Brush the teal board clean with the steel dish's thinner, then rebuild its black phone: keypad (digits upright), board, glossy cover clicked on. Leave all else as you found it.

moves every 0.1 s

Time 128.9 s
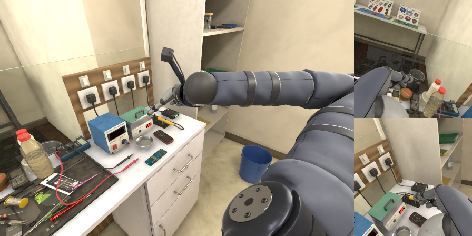C531 R484562374429565529538500593096t515488623i521606624m504606625r487607622l472604602e589534329 L390550294520557579596506472096t515512623i521394624m504394625r487393622l472396602e381580195 E448531

hold
E510503
E533510
E566520
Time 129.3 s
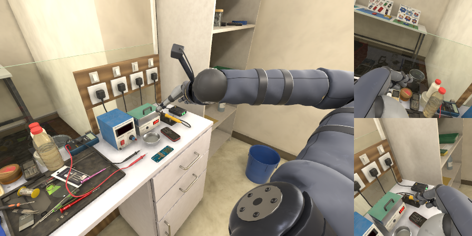C533 R496561375432565535545500589096t515488623i521606624m504606625r487607622l472604602e596534322 L395549303526557578593506464096t515512623i521394624m504394625r487393622l472396602e379580205 E453533

E598530
E619536
E625538
E614535
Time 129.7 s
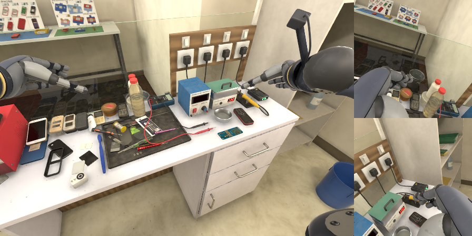C541 R567558359457565563583500556096t515488623i521606624m504606625r487607622l472604602e629531264 L444546345560557555564506423096t515512623i521394624m504394625r487393622l472396602e382577268 E482542

E589527
E554517
hold
hold
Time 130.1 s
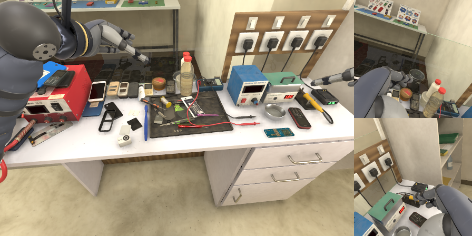C546 R596557340474565572594500535096t515488623i521606624m504606625r487607622l472604602e633529232 L473545356572557539544506410096t515512623i521394624m504394625r487393622l472396602e394575296 E496546

hold
hold
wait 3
R500497500e500497500 L500497500e500497500
R500492500e500492500 L500492500e500492500
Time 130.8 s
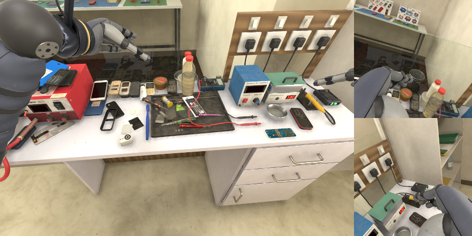C546 R596556339474565572594500534096t515488623i521606624m504606625r487607622l472604602e633530232 L474545356572557538543506410096t515512623i521394624m504394625r487393622l472396602e395576296 E496546

R500486500e500486500 L500486500e500486500
R500481499e500482500 L500481499e500481500
R500477499e500479500 L500476499e501478501
R500473500e500478500 L500473500e501475502
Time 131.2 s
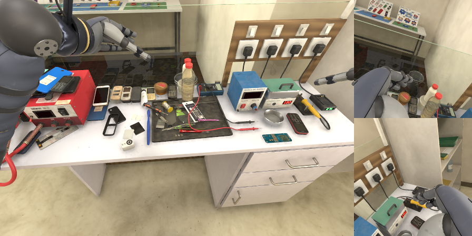C546 R596556339474565572594499534096t515488623i521606624m504606625r487607622l472604602e633531232 L474544356572557538543506410096t515512623i521394624m504394625r487393622l472396602e395576297 E496546

R500475500e500479501 L500476500e501477501
R500478500e500479500 L500478500e500478500
R499479500e500478500 L500479500e500479500
R500479500e500479500 L499479500e500479500
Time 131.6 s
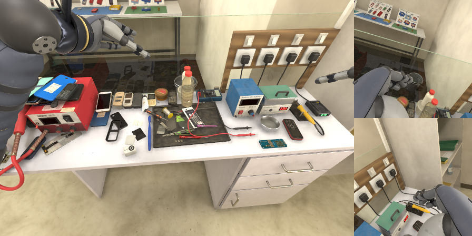C546 R596555339474565572594500534096t515488623i521606624m504606625r487607622l472604602e633530232 L474543356572557538543506410096t515512623i521394624m504394625r487393622l472396602e395575297 E496546

R500479500e500480500 L500479500e500480500
R500481500e500480500 L500481500e500480500
R500481500e500480500 L500481500e500481500
R500480500e500480500 L500480500e500480500
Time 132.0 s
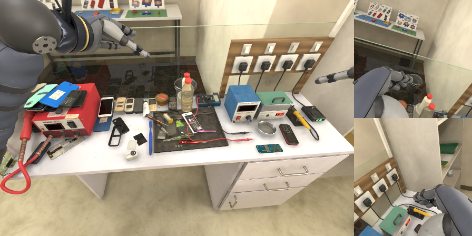C546 R596555339474565572594500534096t515488623i521606624m504606625r487607622l472604602e633530232 L474543356572557538543506410096t515512623i521394624m504394625r487393622l472396602e395575297 E496546

R500480500e500480500 L500480500e500480500
R500481500e500480500 L500481499e499481499
R500479500e500480500 L500480499e500480500
R500480500e500480500 L500480500e500480500
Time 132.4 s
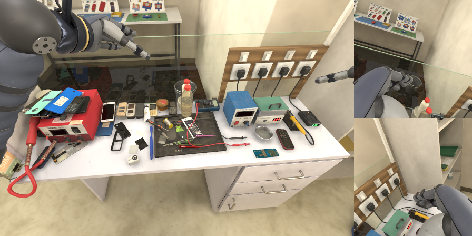C546 R596555339474565572594500534096t515488623i521606624m504606625r487607622l472604602e633530232 L474543356572557538543506410096t515512623i521394624m504394625r487393622l472396602e395575297 E496546

R500481500e500480500 L500480500e500480500
R500481500e500480500 L499481500e500481499
R500484500e500480500 L499485500e499483498
R499490500e500484500 L500490500e498488498
